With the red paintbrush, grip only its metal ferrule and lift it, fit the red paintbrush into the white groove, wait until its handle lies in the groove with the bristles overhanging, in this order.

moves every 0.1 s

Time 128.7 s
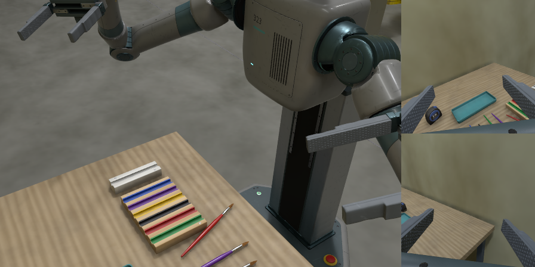C537 R416601472469516406406512533128e439658586 L544596351403521490490504599128e627663370

R501499501 L501499501
R503501497
R507503491501500500500
R516507479503501499500
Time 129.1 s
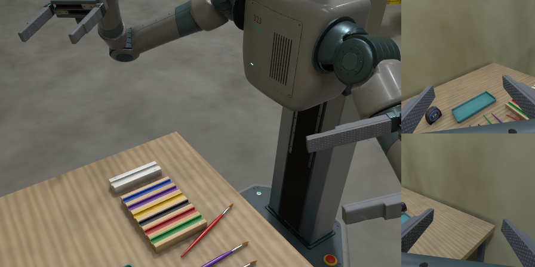C537 R417602470469517406406511533128e438658585 L544596351403521490490503599128e627663370

R525511467506502498500 L500499501
R534514458508503497500
R541516453510503496500
R547517451511503495500
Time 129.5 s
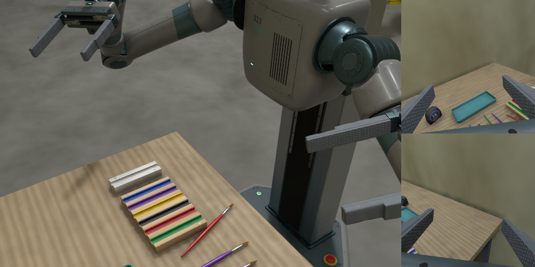C537 R426606459467524409407512536128e434657570 L544596351403522490490503599128e627663370

R550518452512504495494
R553518454513504495500
R555518457514504495488e495471415
R557517459515504494500e493456423
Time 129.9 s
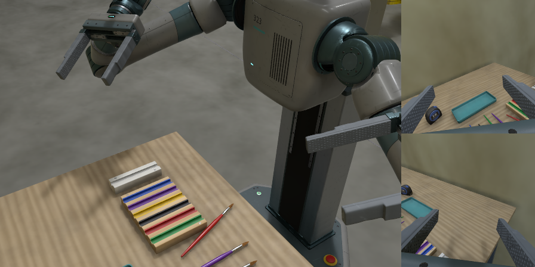C537 R442612444465538414410512542110e431651544 L544596351403522489490503599128e627663370

R559517461515504494486e492440432
R559518464516504494500e493428439
R560519466516504494484e499423440
R561519468516504494500e506421440
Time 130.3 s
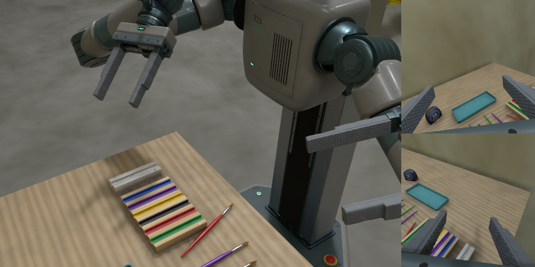C537 R463619429465556425413510548080e429631523 L544596351403521489490503599128e627663370

R562520470516505494485e514422439
R562520471516505494500e522424440 Le499500500
R563521473516504494485e529427442
R563523474515504494500e534431446
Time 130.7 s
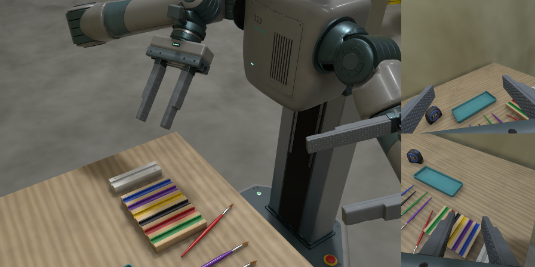C537 R482626419465570438416506554050e434607503 L544596351403521489490503599128e627663370

R563525476514504494488e541432449
R563528477513504494500e546437452
R562531478513504494494e549454452
R559536480512503494500e549480452
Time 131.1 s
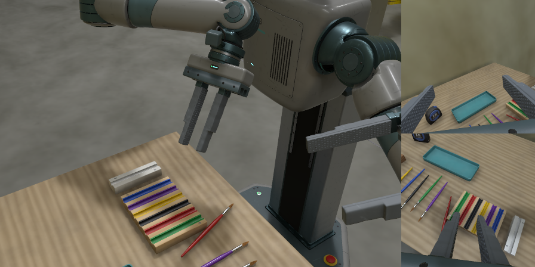C537 R502635412466580451419502559032e448586487 L544596351403521489490503599128e627663370

R555541482511503495500
R545545485508502496500
R534545489506501497500
R521539493
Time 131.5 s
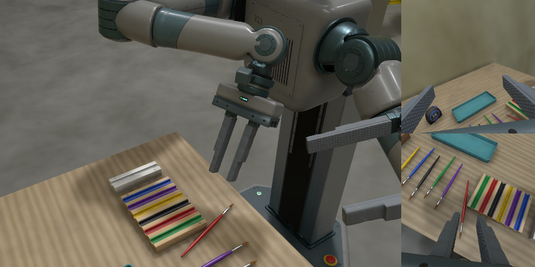C537 R515647407468586459421500561032e461589474 L544596350403521490490503599128e627663370

R511530497
R505520499
hold
hold
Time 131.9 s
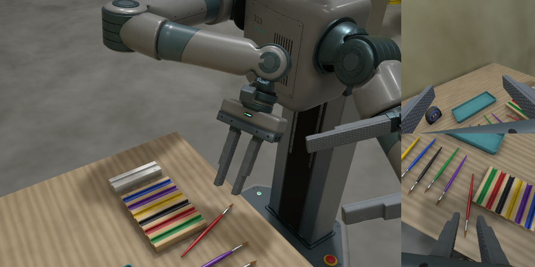C537 R517656406469586460421500561032e463594471 L544596351403521490490503599128e627663370

hold
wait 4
R500498502
R500498503
hold
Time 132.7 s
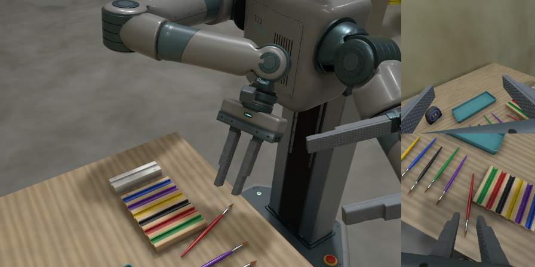C537 R517656406469586460421500561032e463594472 L544596351403521490490503599128e627663370

hold
hold
R501500501500500500497
R500503501
R499509500500500500491
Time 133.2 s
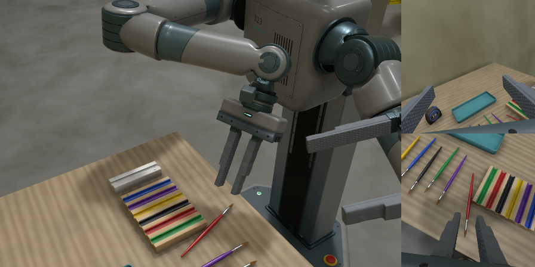C537 R517656406469586460421500561029e463594472 L544596351403521490490503599128e627663370

R498518500
R498525500
R499529500
R499529500
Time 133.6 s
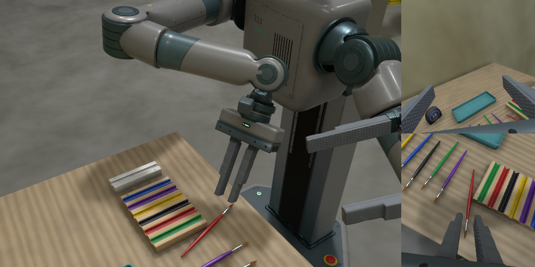C537 R517663405469586460421500561022e463599471 L544596351403521490490503599128e627663370

R500526501
R500521501499501500497
R500515502
R500510501
